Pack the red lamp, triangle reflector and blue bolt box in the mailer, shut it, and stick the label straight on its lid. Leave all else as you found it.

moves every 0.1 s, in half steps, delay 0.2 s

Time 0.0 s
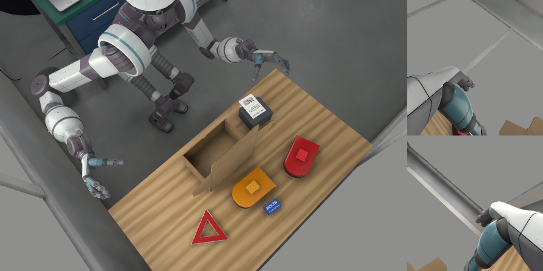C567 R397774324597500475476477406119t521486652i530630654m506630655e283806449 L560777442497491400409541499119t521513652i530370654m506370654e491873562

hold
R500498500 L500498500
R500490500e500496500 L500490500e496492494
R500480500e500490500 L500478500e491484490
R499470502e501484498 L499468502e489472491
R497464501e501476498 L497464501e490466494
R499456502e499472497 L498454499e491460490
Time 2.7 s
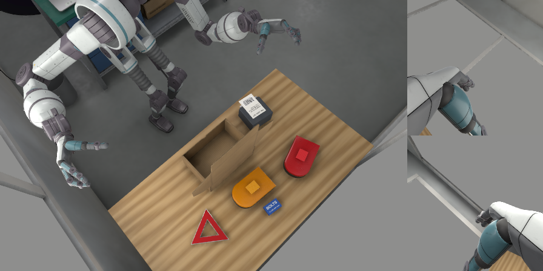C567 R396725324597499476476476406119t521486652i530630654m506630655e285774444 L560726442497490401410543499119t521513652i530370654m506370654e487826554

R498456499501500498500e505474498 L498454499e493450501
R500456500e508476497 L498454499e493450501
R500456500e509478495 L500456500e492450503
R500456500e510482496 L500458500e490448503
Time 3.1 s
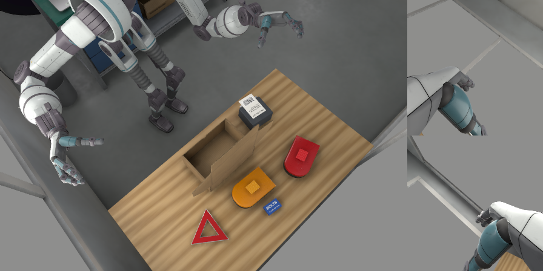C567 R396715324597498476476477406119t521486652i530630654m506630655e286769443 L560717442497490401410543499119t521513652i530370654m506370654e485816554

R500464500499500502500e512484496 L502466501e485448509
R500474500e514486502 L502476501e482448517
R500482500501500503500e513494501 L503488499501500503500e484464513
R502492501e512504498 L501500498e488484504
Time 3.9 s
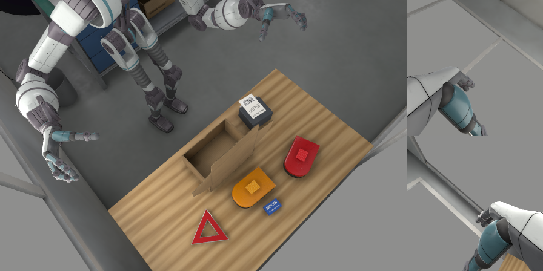C567 R397707324597500476476477406119t521486652i530630654m506630655e291767443 L560709442497491400409541499119t521514652i530370654m506370654e481803557

hold
R509506504501502503500
R519514506504502506500
R537528511509504510500
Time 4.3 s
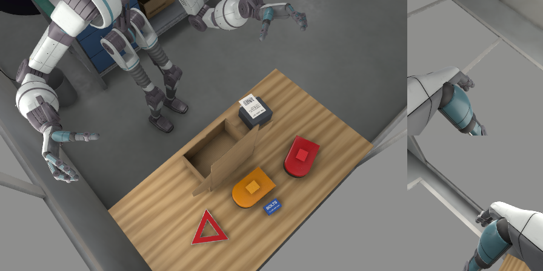C567 R397706324597500476476477406119t521486652i530630654m506630655e291768443 L560709442497491400409541499119t521514652i530370654m506370654e481803557

R550540514511506515500
R566554518514506519500
R578560521515508521500
R583566523516508524500e553538476
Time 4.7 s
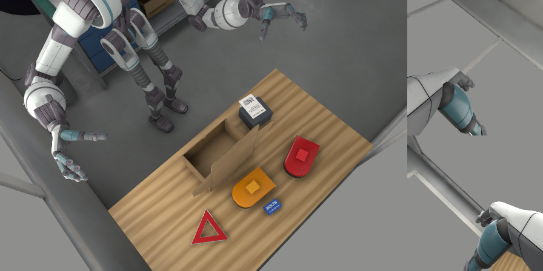C567 R405714326596509473475480405119t521486652i530630654m506630655e300777442 L560709442497491400409541499119t521514652i530370654m506370654e481803556

R583568523515508526500
R583568523517508526500
R583568523518508525500
R584566521518508525500e549516449
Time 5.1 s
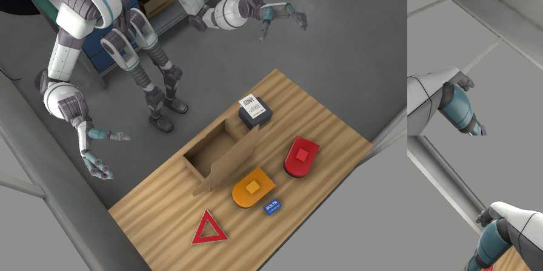C567 R421729331591528469472486405119t521486652i530630654m506630655e313785437 L560709442497491400409541499119t521514652i530370654m506370654e481803557

R584568521518506525500
R584568521518506525500
R584568521518508525500
R584568521515508526500
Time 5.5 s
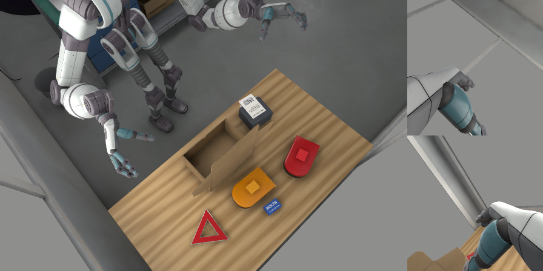C567 R438743336583546468468493406119t521486652i530630654m506630655e324789428 L560709442497491400409541499119t521514652i530370654m506370654e481803556

R582566521516508524500e573508443
R574560519515506521500
R562550517514504519500
R545538512511502515500
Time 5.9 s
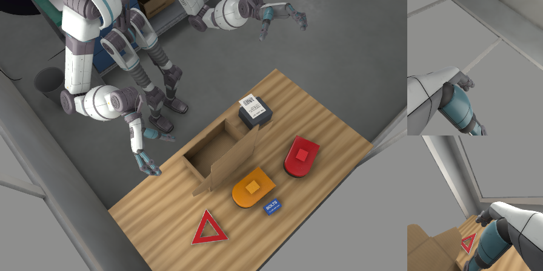C567 R454758340572562469463497407119t521486652i530630654m506630655e339791418 L560709442497491400409541499119t521514652i530370654m506370654e481803556

R529524508507502509500
R514510503
R504502502
hold
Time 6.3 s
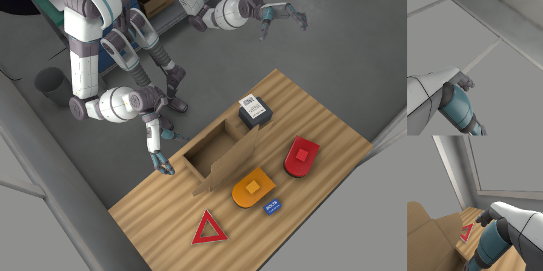C567 R462766343565570472461500408119t521486652i530630654m506630655e347792415 L560709442497491400409541499119t521514652i530370654m506370654e481803556

hold
hold
B504496495
B510489485
B517480474
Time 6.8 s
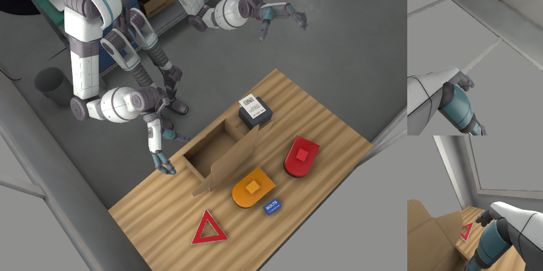C567 R463765343565571472461500408119t521486652i530630654m506630655e347792414 L560709442497491400409542499119t521514652i530370654m506370654e481803556

R500506489502500501500 B522473465
B526468459
B528465456
R499500502 B528465456
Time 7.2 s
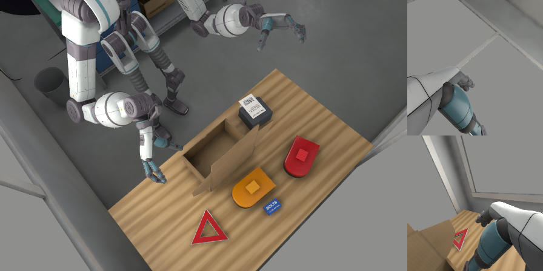C567 R450765328563571467454500411119t521486652i530630654m506630655e339792406 L555709419489491401409541506119t521514652i530370654m506370654e486803535

B526468459
B523473464
B518479473
B511487483
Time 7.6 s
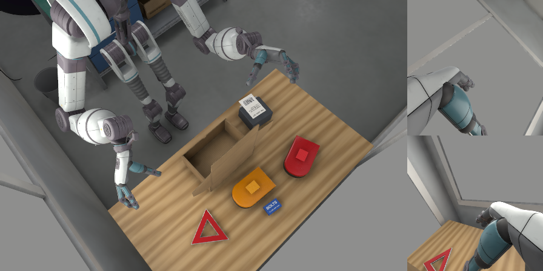C567 R427766305558571460444500417119t521486652i530630654m506630655e327792397 L543709382477491403411542517119t521514652i530370654m506370654e488803508

hold
hold
hold
hold
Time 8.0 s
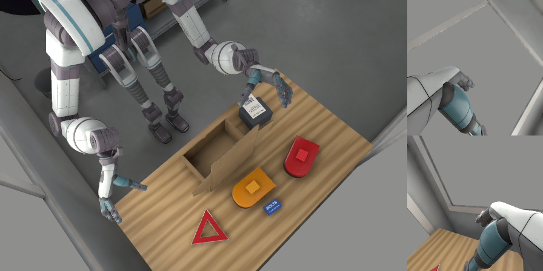C567 R419766297557571458440500420119t521486652i530630654m506630655e324792395 L537709369473491404412541521119t521514652i530370654m506370654e488803500

hold
hold
hold
hold
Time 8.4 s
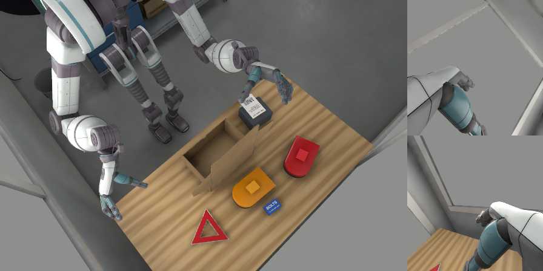C567 R419766299556571458440500420119t521486652i530630654m506630655e325792395 L538709371473491404411542521119t521514652i530370654m506370654e488803501

hold
hold
hold
Lt500502499i500497498m500499499
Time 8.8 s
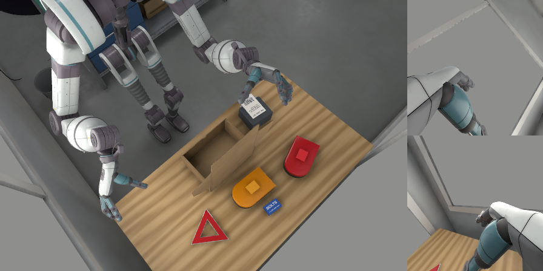C567 R419765299556571458440500420119t521486652i530630654m506630655e324792395 L538708371473491404411542521119t521514652i530370654m506370654e488803501

Lt500511496i500489495m500492496
Lt499521489i500480488m500487491
Lt500525483i500476482m500477483
Lt500520483i500481484m500476481
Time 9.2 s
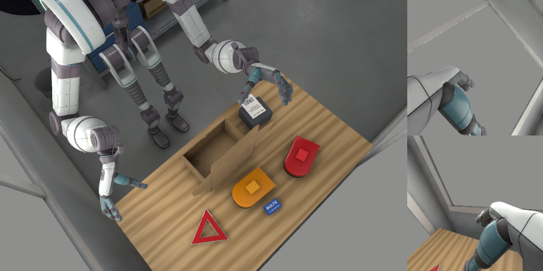C567 R419765299556571458440500420119t521486652i530630654m506630655e324792395 L538708371473491404411542521119t521516651i530368652m506368653e488803501

Lt500511488i500490490m500484486
Lt497505494i500494494m500492493
Lt500503497i500497496
Lt501500499i500501501m500500501
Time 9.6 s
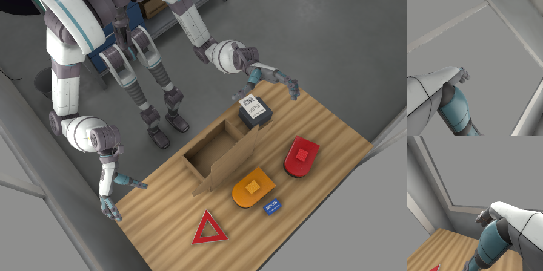C567 R419765299556571458440500420119t521486652i530630654m506630655e324792395 L538708371473491404411542521119t521543632i530343634m506342633e488803501

L506506502502500501500t502495503i500506506m500504504
L512516503504500500500t501492508i500510509m500508507
L526532506511500500500t500489510i500512510m500510509
L537546511517500500500t500488509i500512509m500511509
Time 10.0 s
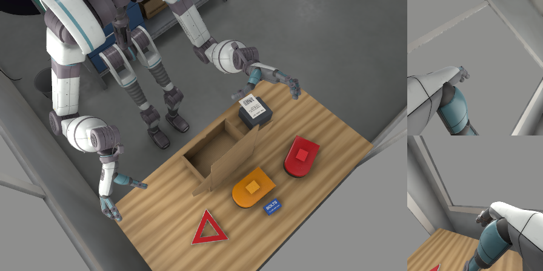C567 R419765299556571458440500420119t521486652i530630654m506630655e324792395 L538709371473491404411541521119t521542632i530345635m506343634e489803503

L550562516522500500500t500489507i500505504m500511509
L560576518526502500500t500492505i500505504m500505504
L566582518528502501500m500505503
L569584517530500499500t500501501i500502501m500501500
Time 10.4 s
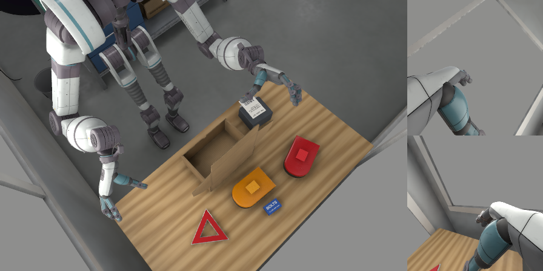C567 R419765299557571458440500420119t521486652i530630654m506630655e324792395 L546720374473503404411538526119t522528643i530356645m506356645e498800514

L566584514530500499500t500511494i500501501m500500501
L566584514530500499500t500507496i500501501m500501502
L565584511530500499500t500500499i500501501
L565586509530500499500t500496501m500502501
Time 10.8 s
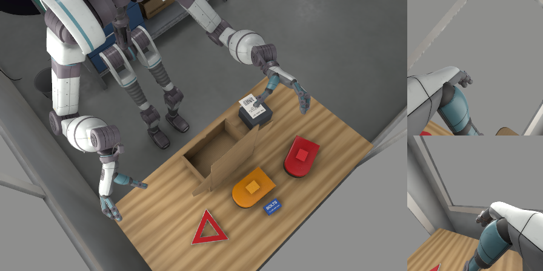C567 R419765299557571458440500420119t521486652i530630654m506630655e324792395 L558736377472520406411532533119t522528645i530358646m506357647e507795524

L564586502530500499500t500495502
L565586499530500499500t500494503i500503501m500502500
L565586490530500499500t500488504i500508503m500505501
L563586483530500499500t500500501i500499500m500499500
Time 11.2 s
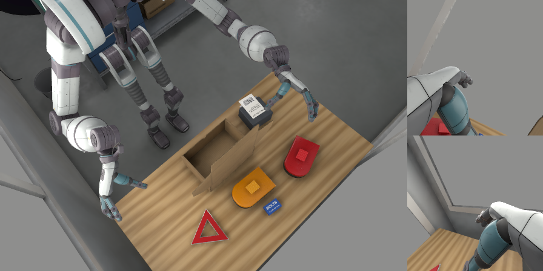C567 R419765299556571458440500420119t521486652i530630654m506630655e324792395 L573757379471541413411523540119t522527644i530360647m506359648e519785532

L560586475530500499500t500503499i500497498m500498499
L558586470529500499500t500504499i500495498m500497499
L554586464529500499500
L547586459530500499500
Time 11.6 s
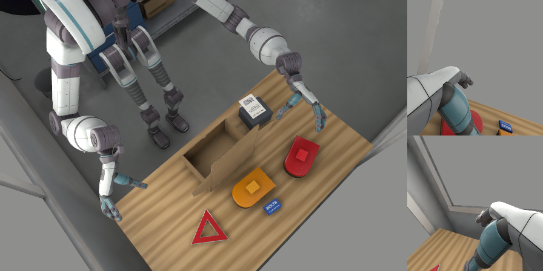C567 R419765299556571458440500420119t521486652i530630654m506630655e325792395 L586775376470558424412514545119t521525645i530360647m506359648e527779526

L537578457529500499500
L526570459526498500500
L517554470520498498500
L506536479516500498500
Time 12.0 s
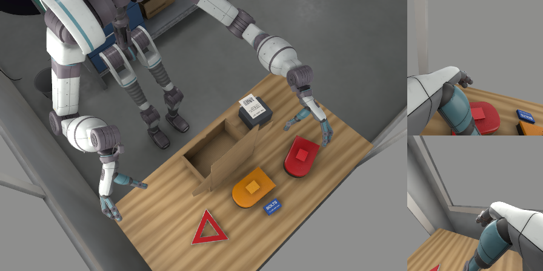C567 R419765299556571457440500420119t521486652i530630654m506630655e325792395 L595793369469571437412504548119t522524646i530359647m506359648e532775512

L504518491
L500506496
hold
L500500500500498500500
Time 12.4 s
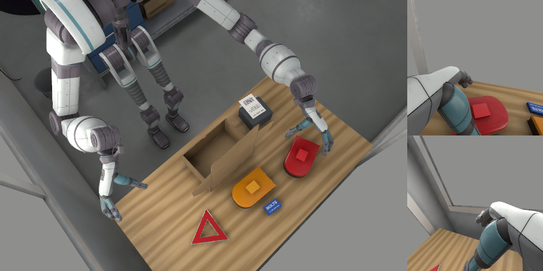C567 R419765299556571458440500420119t521486652i530630654m506630655e325792395 L596800365469577444412500548119t522524646i530359647m506359648e533774507

L500500500
hold
hold
L499504497
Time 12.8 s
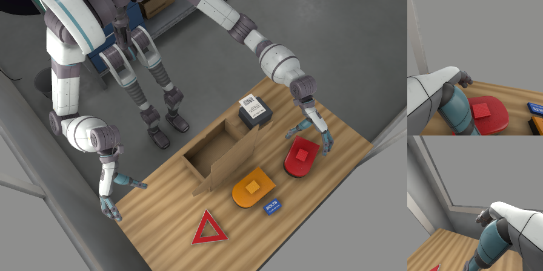C567 R419765299556571458440500420119t521486652i530630654m506630655e324792395 L596800365470577443412500547119t522524646i530359647m506359648e533775507

L497508492
L495518487
L492526482
L491536479
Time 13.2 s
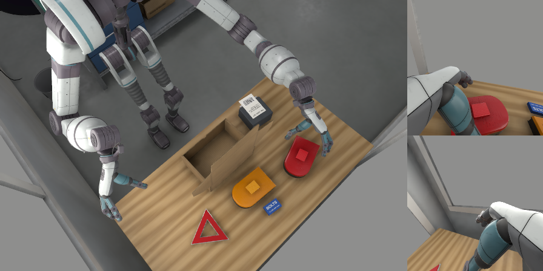C567 R419765299556571458440500420119t521486652i530630654m506630655e324792395 L596802364470577443412500547119t522524646i530359647m506359648e532775506

L489542474e491506479
L490544477
L492542482
L494534489
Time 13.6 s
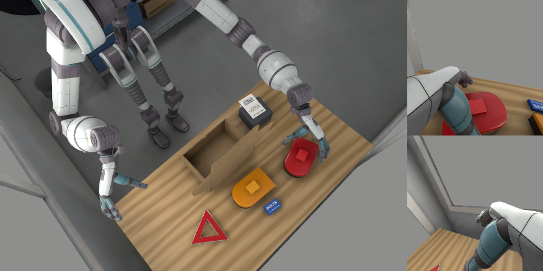C567 R419765299556571458440500420119t521486652i530630654m506630655e325792395 L594810359469577443412500547119t522524645i530359647m506359648e530777502

L494528493
L497520497
L501512498
L500506500
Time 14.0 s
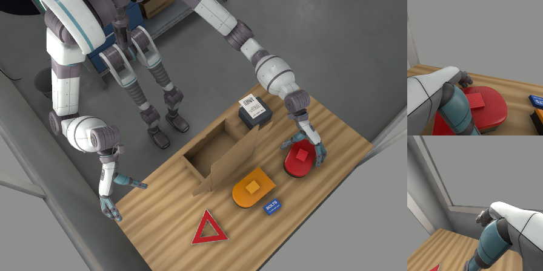C567 R419765299556571458440500420119t521486652i530630654m506630655e325792395 L593816357470577443412500547119t522524645i530359647m506359648e528778500

hold
hold
hold
Lt500499501i500503502m500502502
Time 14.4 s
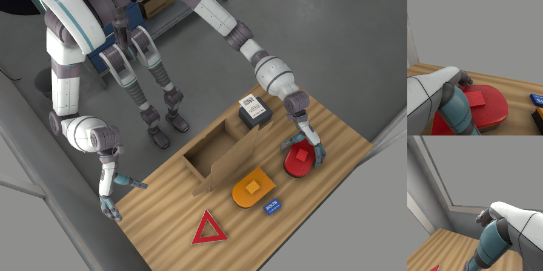C567 R419765299556571458440500420119t521486652i530630654m506630655e324792395 L593817357470577443412500547119t522524646i530359647m506359648e528778500

Lt500496502i500506503m500505503
Lt500496503i500506504
Lt500496502i500506503m500505503
Lt500497502i500505503m500504503
Lt500496502i500506503m500504503
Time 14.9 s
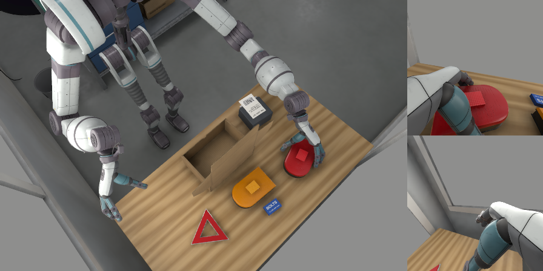C567 R419765299556571458440500420119t521486652i530630654m506630655e324792395 L593817357470577443412500547119t521521648i530365651m506364651e528778500

Lt500497502i500502501m500505502
L500500500t500497502i500500499m500506501
Lt500496502m500506501
Lt500496502
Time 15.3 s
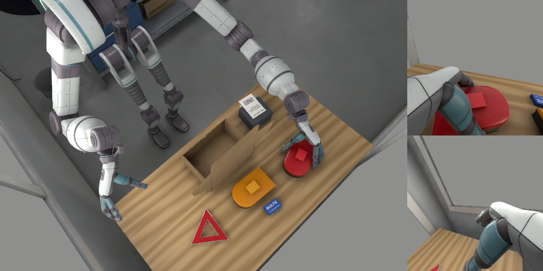C567 R419765299556571458440500420119t521486652i530630654m506630655e324792395 L593816357470577443412500547119t521517650i530371654m506369654e528778500

Lt500499500m500505500
Lm500505500
Lm500505500
Lm500505500
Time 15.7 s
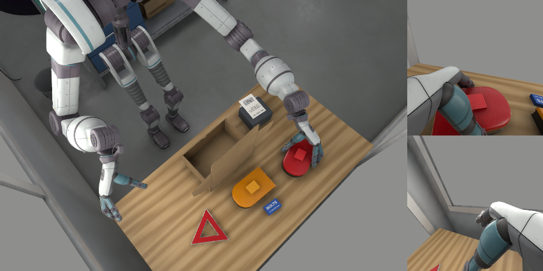C567 R419765299556571458440500420119t521486652i530630654m506630655e324792395 L593816358470577443412500547119t521517651i530370653m506375654e528778500

Lm500505500
Lm500505500
Lt500498501i500502501m500501500
Lt500490503i500506502m500502500
Lt500482504i500510503m500505500
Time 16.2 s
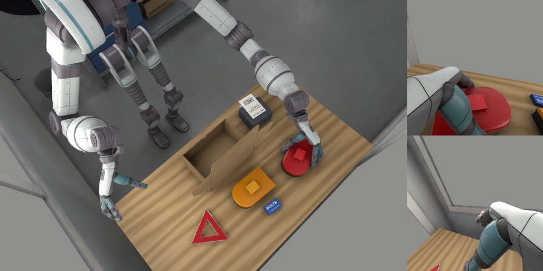C567 R419765299556571458440500420119t521486652i530630654m506630655e324792395 L593816357470577443412500547119t521517650i530372654m506381654e528778500

Lt500479504i500512503m500507500
Lm500508501
Lt500479505i499516502m500514500
Li499516502
hold
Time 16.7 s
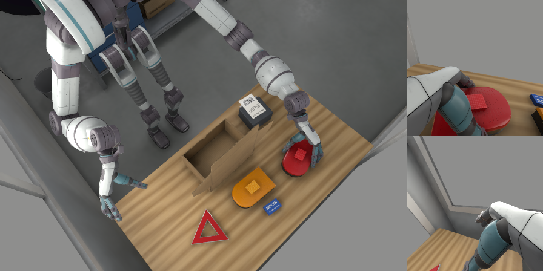C567 R419765299556571458440500420119t521486652i530630654m506630655e324792395 L593816357470577443412500547114t521511652i530375655m506379654e528778500

Lt500477505i499510501
hold
Ri498500500m500488500
Ri495500500m500458491
Ri493500499m501432464
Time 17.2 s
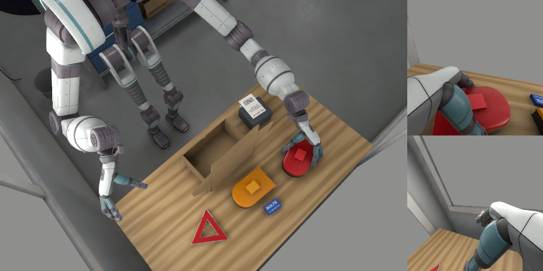C567 R419765299556571458440500420119t521486652i530630654m506630655e324792395 L593816357470577443412500547114t522513652i530378655m506379654e528778500

Ri494500499m502439445 Lt498478505
Rm502466453
Rm500491476
Rm501497491
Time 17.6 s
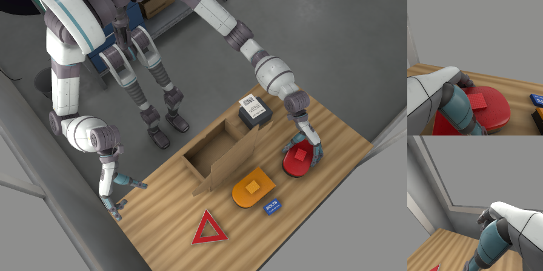C567 R419765299556571458440500420087t521486652i523629653m507559612e324792395 L593816357470577443412500547116t522515652i530378655m506379654e528778500

Rm500499494
Rt500501500i499491502
R506504496500498500500t500504501i499488502 L501498498
R514508493500496500500t500508501i500486501 L500490500
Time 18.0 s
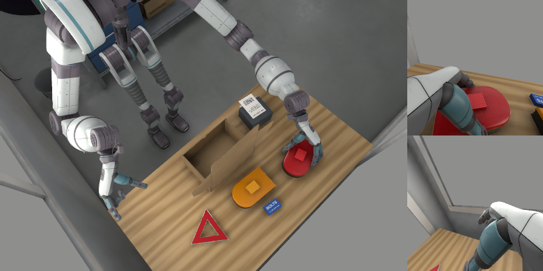C567 R419765299556571458440500420085t521486652i522629653m508554595e324792395 L593816358470577444412500547117t522515651i530378654m506378654e528778500

R521514487501492503500t500510501i500488500 L500476506
R526518483501490503500t500511500i500489500 L498462516500502500500
R532522479501488503500t500511500i500490499 L493452534500504500500
R542526476501486503500t499511500i500489493e508494480 L486444550500506500500
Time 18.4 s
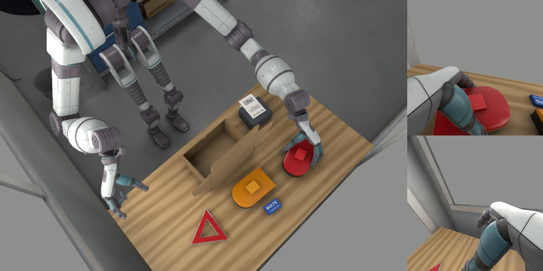C567 R422768297557572460443499418067t522496653i522612654m508554593e325792393 L593813358470577444412500547115t521513652i530379655m505378654e529778502

R548532472501484503500t500511500i502489487e509490473 L482446575500506500500
R554534468501482503500t500510497i503490483 L477448588498508499500
R556536464500480504500t501511490i503491487 L470456600499510502500t499479505i500510502m501516500
R557538465500480504500t502511484i501497493 L465458602499510502500
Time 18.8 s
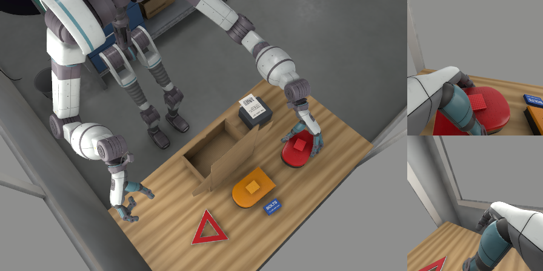C567 R430773293559573466451499413049t521507653i522599648m508554593e327791390 L590804367469577445413500550115t521513652i530379655m505378654e531777511

R558538463500480504500t502510483i500497498e520488467 L457462601499508502500
R559540466501480503500t501504490e521488465 L448464595499508502500
R558538463501480503500t500504495e523488466 L437466585501508503500e497472602
R558540463500480504500t500502499e526488467 L427468574501510503500
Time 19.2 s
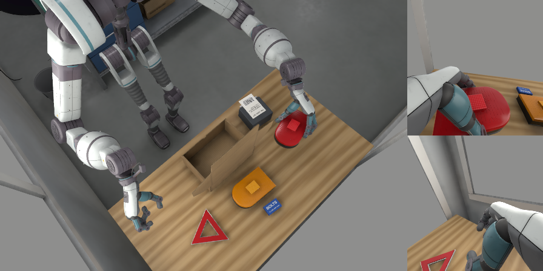C567 R444781285561576476465498406029t524523636i525591635m508554593e333788381 L581795390466577446416501554115t520514652i530378655m506378654e530774539

R558538463500480504500t500502501i500497499m500500498e530486465 L415468556499510502500
R557540465500480504500t500499500i500500501m500500499 L404472539499510502500
R557540465501480503500t500502499i500501500 L396476516501510503500
R558538463501480503500i500498500m500500499 L394474496502510501500
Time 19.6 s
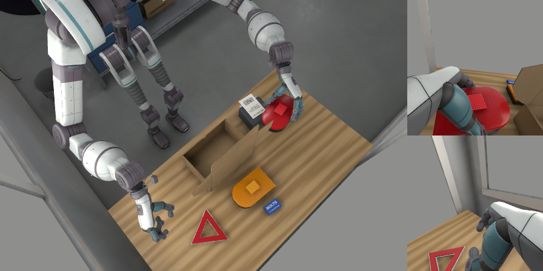C567 R456790279561578486479498402026t524525635i525588635m508554593e339786374 L565788403463577448419501559115t520514652i530378655m506378654e527770555

R560540464500480504500t501499499i500501500m500500501 L392480473500510500500
R561540467500480504500t500501500i500499500 L394484459499508502500
R560540470500480504500i500502500 L398484448499508502500
R557542476501482503500t500501500i500501500 L403486441
